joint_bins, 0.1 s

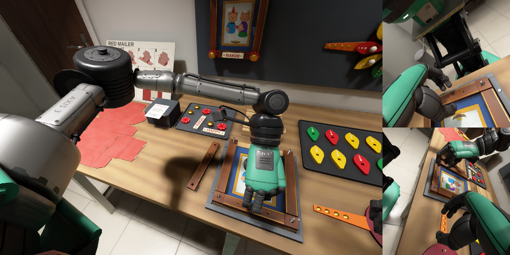R joints 100 84 -96 124 114 -59 -48, 386 -214 120, 0 0 -100, 17 99 0, 35, tips 15 22 124, 24 72 125, 7 72 125, -10 40 66, -21 39 60. L joints 102 30 -105 99 129 -82 -102, 361 38 80, -1 -1 -100, 95 30 -1, 34, tips 15 -22 125, 24 -70 125, 6 -71 126, -10 -42 58, -22 -41 53. Torso joints 224. Base. Head 30 35. Camera 141 42 480, 62 41 -67, 49 -87 -8

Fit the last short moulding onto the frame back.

127 128 127 128 128 129 127 94 128 128 128 128 128 128 128 128 128 128 128 128 128 128 128 128 146 126 134 127 140 143 92 128 128 128 128 128 128 128 128 128 128 128 128 128 128 128 129 128 128 128 128 128
